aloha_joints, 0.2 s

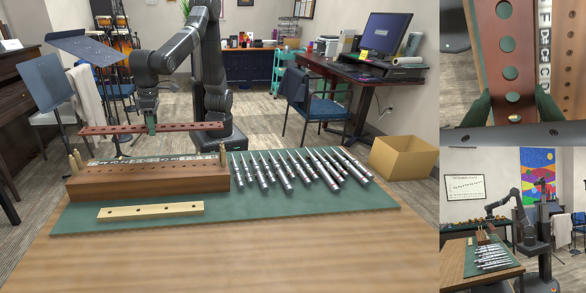R joints 40 25 83 0 73 63, 371 -350 173, 0 0 -100, 97 -23 0, 58. Torso joints 359. Base. Camera 1206 -390 541, -83 28 -48, 33 95 0
[0.703, 0.429, 1.444, -0.002, 1.267, 1.097, 0.52, 0.359, 0.000, 0.000, 0.000]

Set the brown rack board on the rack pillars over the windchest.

[0.664, 0.501, 1.320, -0.001, 1.319, 1.135, 0.42, 0.359, 0.000, 0.000, 0.000]
